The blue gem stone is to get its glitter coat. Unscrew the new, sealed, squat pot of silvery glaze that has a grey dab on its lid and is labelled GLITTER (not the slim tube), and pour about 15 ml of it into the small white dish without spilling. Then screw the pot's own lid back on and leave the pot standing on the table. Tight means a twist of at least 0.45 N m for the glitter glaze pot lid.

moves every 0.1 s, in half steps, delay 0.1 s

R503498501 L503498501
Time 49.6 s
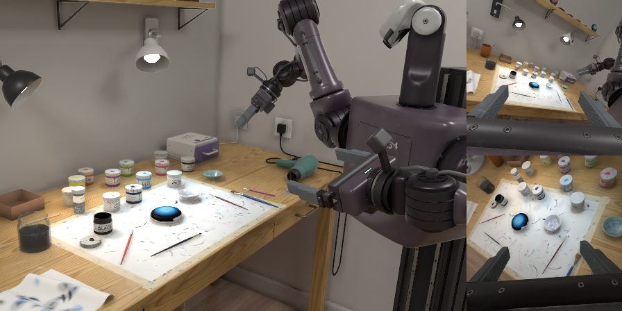C517 R507587613437575479503529596110e542501564 L540566442440508580574467559110e631617387

R503496501 L503496501
R502488499e499488498 L502488499e500488500
R502474499e499474498 L502476499e501476502
R503464501e498464501 L504464500e501464502
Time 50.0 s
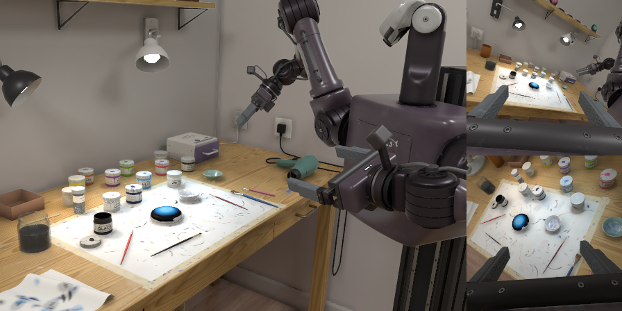C517 R506584613437575479503529596110e542498564 L540563442440508580574467559110e630615387

R503456501e500460500 L504456500e499458498
R503448501e502456495 L503448501e494452494
R502448499e502456495 L502450499e494454494
R502454499e501458497 L502456499e499456498
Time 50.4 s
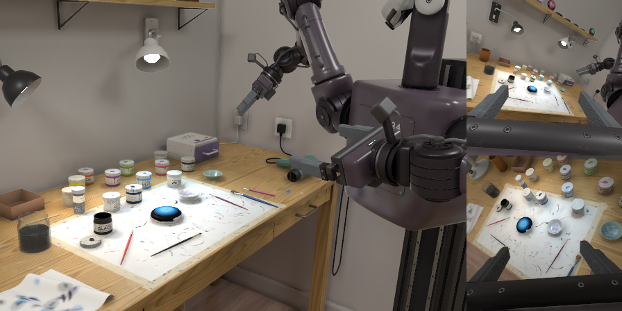C517 R507574613437575479503529596110e542489563 L540552442440508580574467559110e629605386

R502458499e500460500 L503458501e502460499
R503458501e500460500 L503458501e500460500
R503462501e498460501 L503460501e501462502
R503460501e498460501 L503460501e501460502
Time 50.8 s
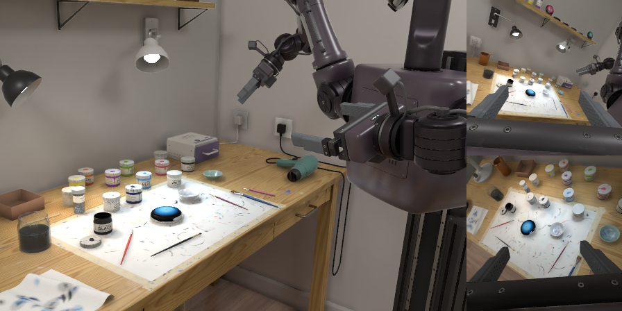C517 R507565613437575479503529596110e542480563 L540543442440508580574467559110e629596386

R503458498e497460499 L502460499e500460500
R503458498e499460498 L502458499e500460500
R502460499e500460500 L504460500e500460500
R503458501e500460500 L504458500e500460500
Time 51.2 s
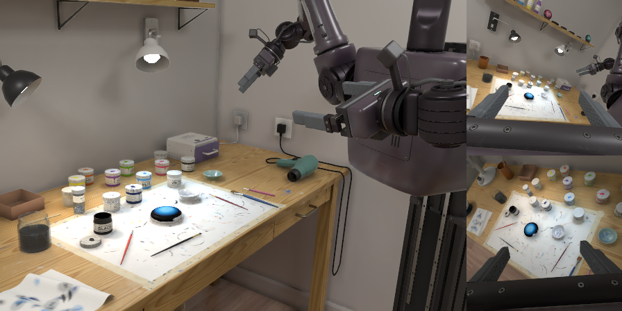C517 R507556613437575479503529596110e542471563 L540534442440508580574467559110e630587386

R503458501e500460500 L503458501e500458500
R503460501e498460501 L503460501e503460501
R502458499e499460498 L502460499e500460500
R502460499e497460499 L502460499e500460500
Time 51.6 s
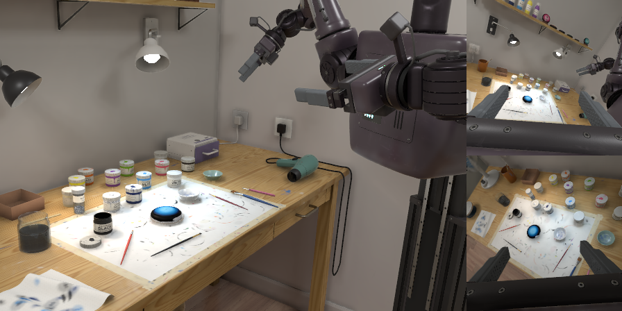C517 R507547613437575479503529596110e542462563 L540525442440508580574467559110e630578386

R502468499e496462505 L503468501e506464506
R503482501e496472505 L504482500e507476508
L504492500e504490503
hold
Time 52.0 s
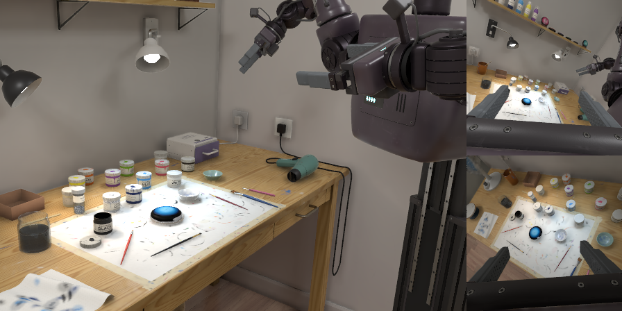C517 R507543613437575479503529596110e542456564 L540521442440508580574467559110e631572387

hold
L502498499
hold
R502502499503498501460
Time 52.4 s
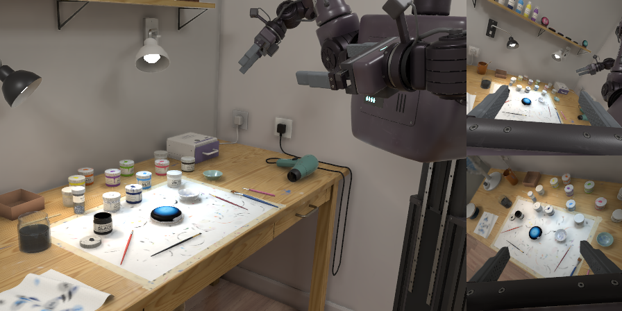C517 R506543613437575479503529596110e542456564 L540521442440508580574467559110e631572387

R488522495510492506460e505496497
R474542490521484509460e497500499
R463554487535472513500e472512495
R456560488550464516500e455520493
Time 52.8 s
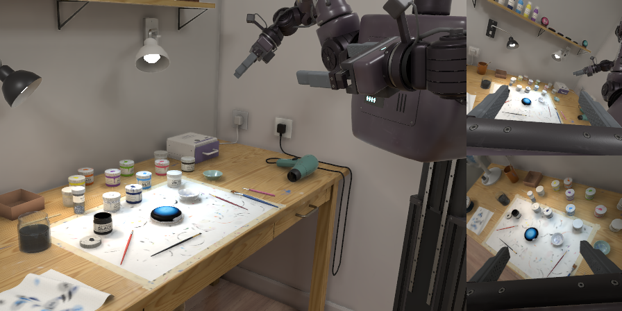C517 R501551611435574483489513599098e539457564 L540521442440508580574467559110e631572387

R452562488563458518469e452522492
R450562489573452519500e451526495
R449564492579448518500
R446562494584448515500e440542490
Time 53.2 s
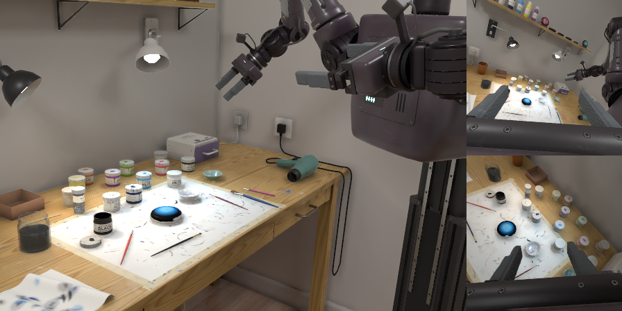C517 R489565609429570497457460581070e529463563 L540521442440508580574467559110e631572387

R441560494588450510500
R438556496590452505500
R439552498588452501500
R439548498589454498500
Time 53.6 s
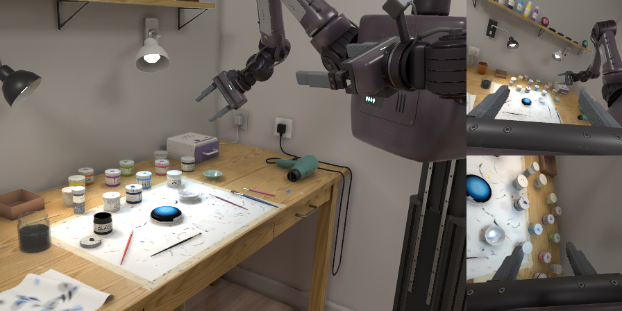C517 R475579608423563514440422519067e516473559 L540521442440508580574467559110e631572387

R438544500588456494500e452548456
R436538500587454488500e455548445
R437534499582454483500e458552437
R438530500582454482500e463556429
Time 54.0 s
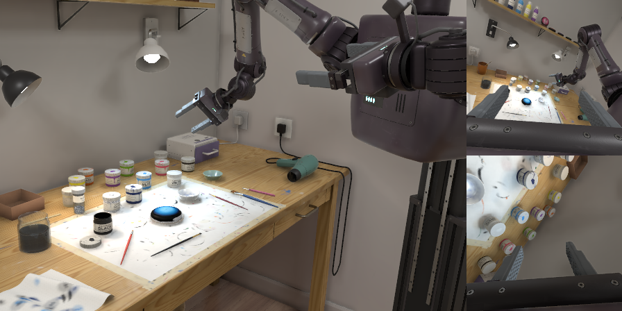C517 R461588608421556525440439448067e505485549 L540521442440508580574467559110e631572387

R441526501578452479500e469562428
R444520502576450476500e468592403
R445518501575450474500e479624377
R447518495573452475500e495638386
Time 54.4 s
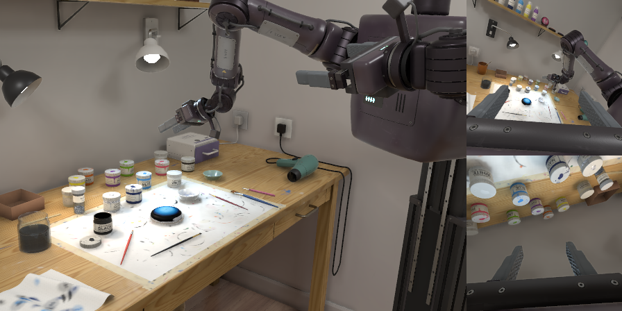C517 R448594609421554528463493407067e499506528 L540521442440508580574467559110e631572387

R449514494573452475500e513638408
R451512495573452475500e525630433
R457512492571452476500e536632450
R460512490571452476500e547634465
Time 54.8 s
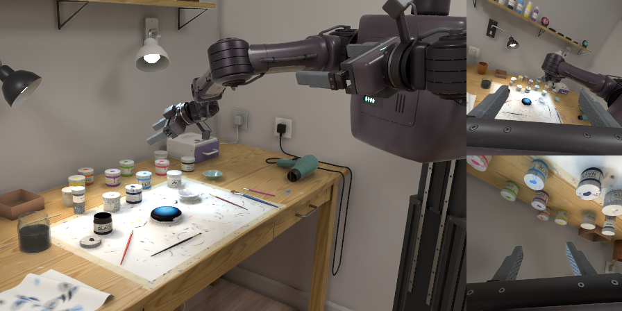C517 R436597607421554528503549413067e504536512 L540521442440508580574467559110e631572387

R462512485571452476500e556630478
R464512481571452476500e564628496
R469516478571452476500e575630515
R473518476570452477500e584626535
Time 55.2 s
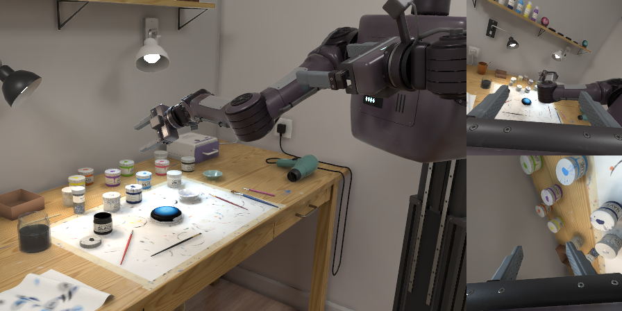C517 R428600603421555528542581459067e518565511 L540521442440508580574467559110e631573387

R476522470570452477500e590616555
R480524468570452477500e592602574
R482526464568454478500e586582584
R485528460568454478500e580564597
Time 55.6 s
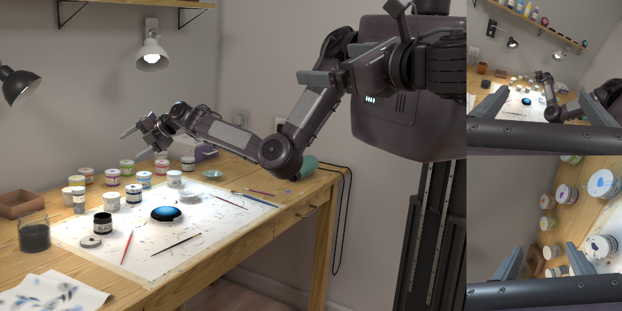C517 R422606595421555528561576522067e538588526 L540521442440508580574467559110e631572387

R487530457568452478500e571546609
R491534455567452476500e561528622
R492534454565454477500e545510626
R494534453560458480500e527494618
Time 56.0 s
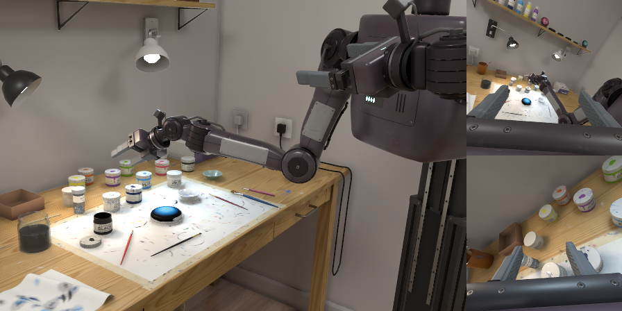C517 R420614585421555528554539574067e551595552 L540521442440508580574467559110e631572387

R494532453552462482500e511480602
R497532454544468484500e497472589
R500530459533476489500e489474566
R500526468521484493500
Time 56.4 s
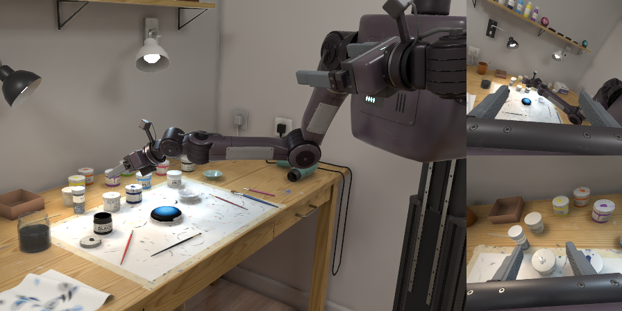C517 R419621575421554528536505593067e552590572 L540521442440508580574467559110e631572387

R501512481510492497500
R501500493
hold
hold
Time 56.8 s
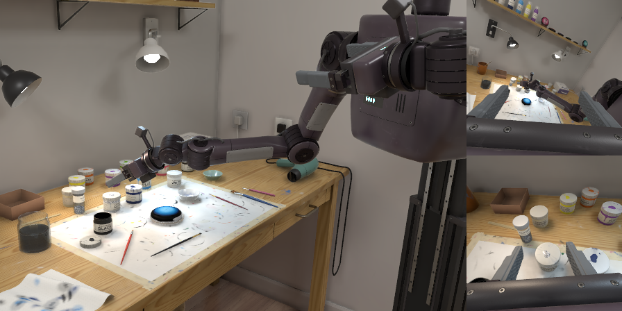C517 R418623573421554528533500594067e551589573 L540521442440508580574467559110e631572387

hold
hold
R502496499
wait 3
Re494490517
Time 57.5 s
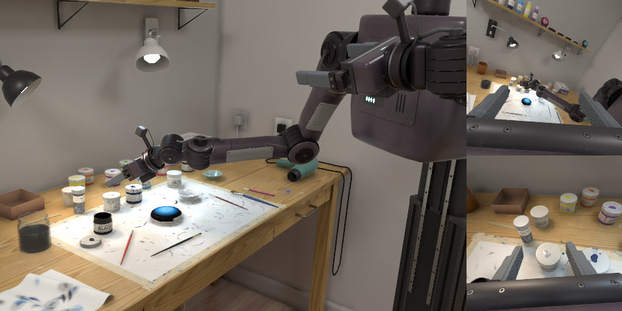C517 R418623573421554528533500594067e551589573 L540521442440508580574467559110e631572387

Re488474544
R503496501e483464555
Re478460556
Re477456552
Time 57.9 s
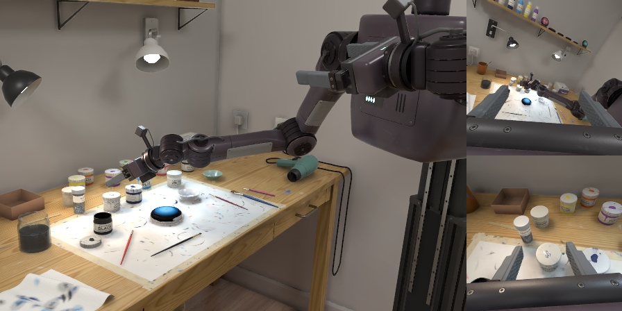C517 R419623573421554528533500594067e548582584 L540521442440508580574467559110e631573387

Re474454547
Re472452541
Re469450535
Re470454528
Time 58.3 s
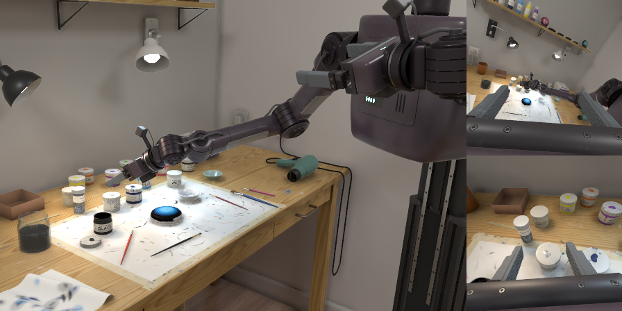C517 R419623573421554528533500594067e543571593 L540521442440508580574467559110e631572387

hold
hold
R502498499
hold
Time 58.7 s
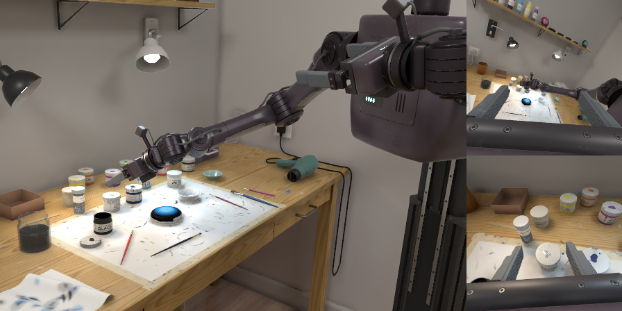C517 R419623573421555528533500594067e541568595 L540521442440508580574467559110e631572387

hold
R499506503502504503500
R496518505503510505500
R491530505505518509500
R488538507507524512500
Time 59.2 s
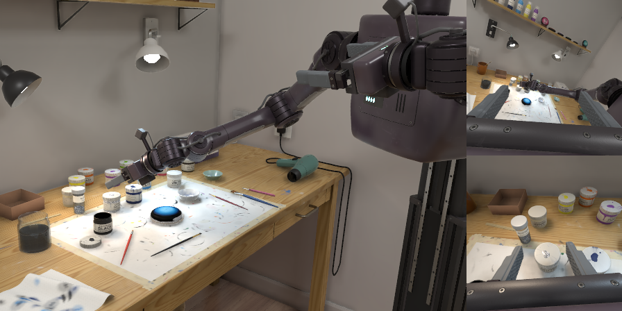C517 R417626574421552533538500592067e538571591 L540521442440508580574467559110e631572387

R489546509507526512500
R489550509507524512500
R489550509506520510500
R491546508504512507500
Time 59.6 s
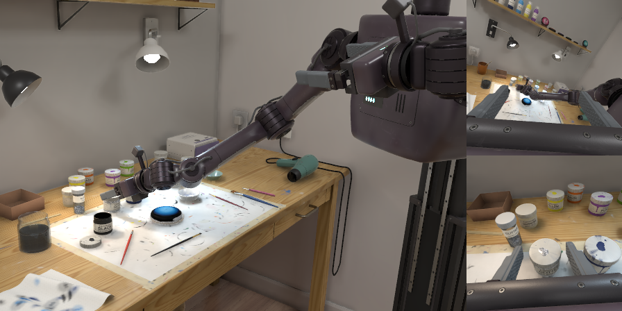C517 R414637576424543549554500584067e530577576 L540521442440508580574467559110e631572387

R494538506502506503500
R496528505
R499514503
hold
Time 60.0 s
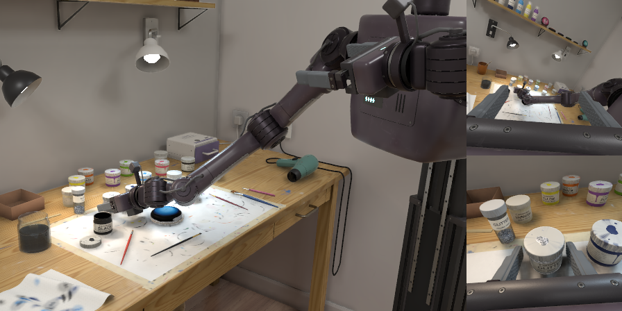C517 R412645577426540553558500581067e527579568 L540521442440508580574467559110e631572387

hold
hold
hold
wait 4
R504498503500500500460
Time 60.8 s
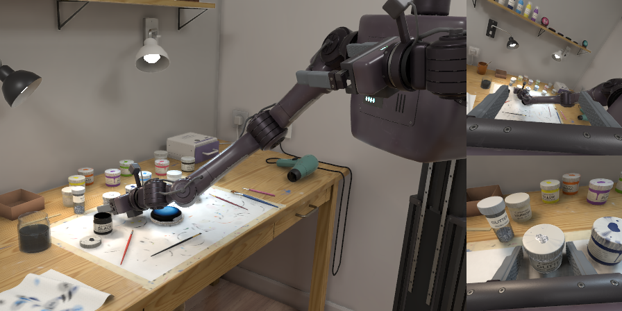C517 R412645577426541553558500581067e527579568 L540521442440508580574467559110e631573387

R503498501500500500460
R503496501500500500460
hold
hold
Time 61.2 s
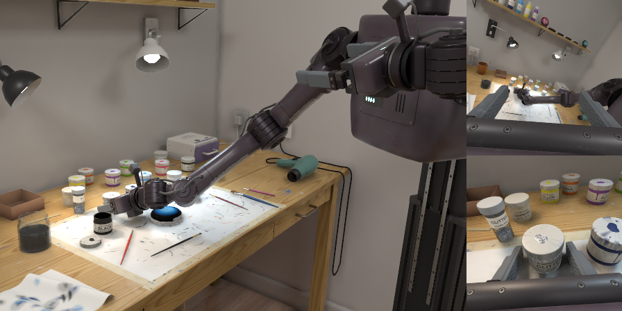C517 R412645577426541553558500581055e527579568 L540521442440508580574467559110e631572387

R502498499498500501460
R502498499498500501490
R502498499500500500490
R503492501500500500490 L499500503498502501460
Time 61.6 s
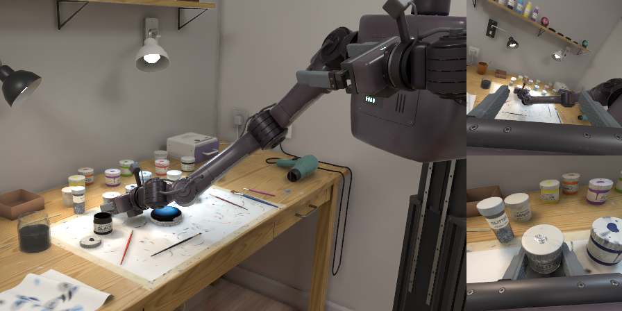C517 R412645577426541553558500581047e527579568 L540521442440508580574467559110e631572387

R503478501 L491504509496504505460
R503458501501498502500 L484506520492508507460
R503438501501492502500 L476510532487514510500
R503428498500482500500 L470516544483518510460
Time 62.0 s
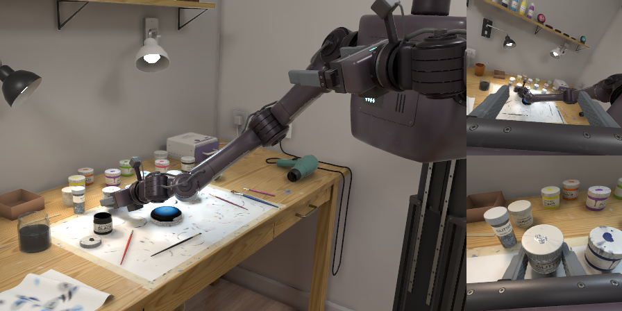C517 R413637577424540551556500583048e530576576 L536523446445511583579474555093e627569383

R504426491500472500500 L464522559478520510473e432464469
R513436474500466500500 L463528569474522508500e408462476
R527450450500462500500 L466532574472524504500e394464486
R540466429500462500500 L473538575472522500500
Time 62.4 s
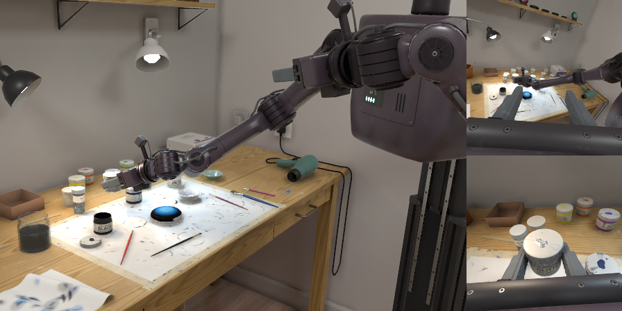C517 R416623571414541531534500594048e536568593 L527529461459524588589487544066e608561378

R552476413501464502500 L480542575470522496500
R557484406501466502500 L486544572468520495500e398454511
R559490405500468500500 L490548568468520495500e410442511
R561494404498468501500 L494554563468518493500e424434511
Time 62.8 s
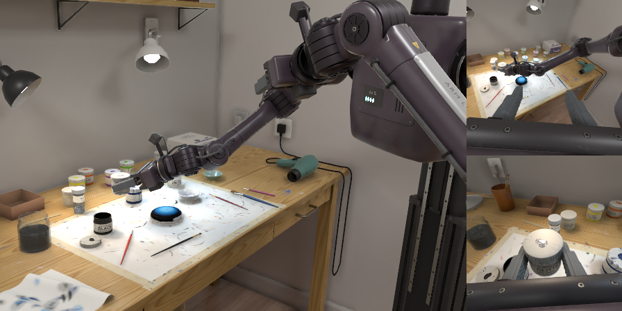C517 R427620551409541508508499600046e540561600 L523539477475545585595493532066e587551380

R561494404498470501490 L496558558467516491500e428428515
R564496406500472500490 L495562549467516491500e435424518
R567496407500472500490 L496568541467516491500e439424525
R568496409500472500500 L495572535468514493500e440434536
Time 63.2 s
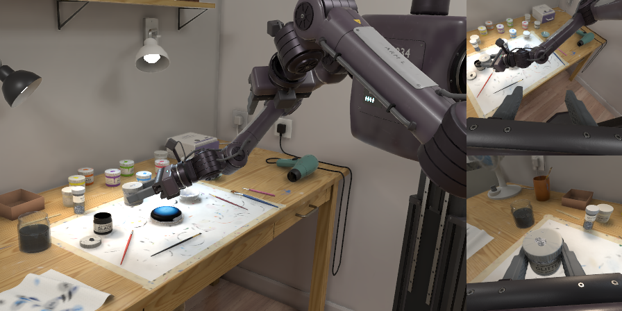C517 R441620530410541487486500599046e541561601 L521553489489567574598493521066e572534384

R569496411501472502500 L492576527467514494500e440440545
R572496411501472502500 L489578518465514495500e446440551
R573496413500472500500 L483578507466512496500e451444551
R576496414500472500500 L479578496467512498500e458448556
